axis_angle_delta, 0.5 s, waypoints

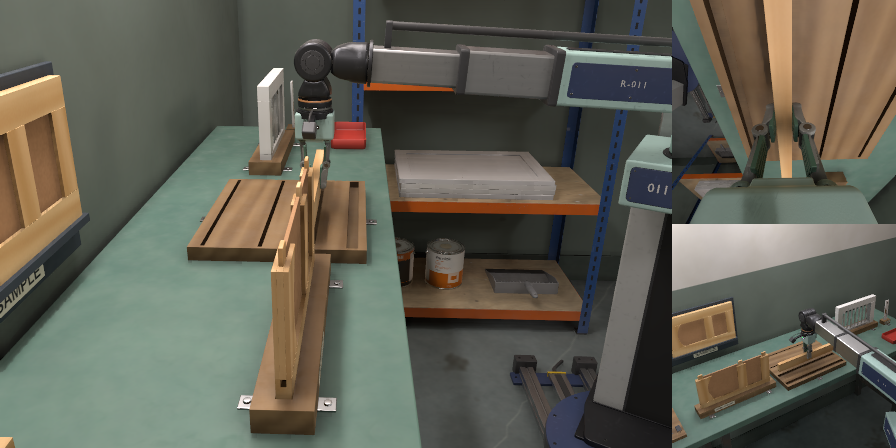R 407 -642 63, 0 0 -100, 51 -86 0, 17. Base. Camera 1361 23 441, -78 -50 -38, -54 84 0

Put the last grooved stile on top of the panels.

position: 10.5 1.1 14.6; gripper: 0.0
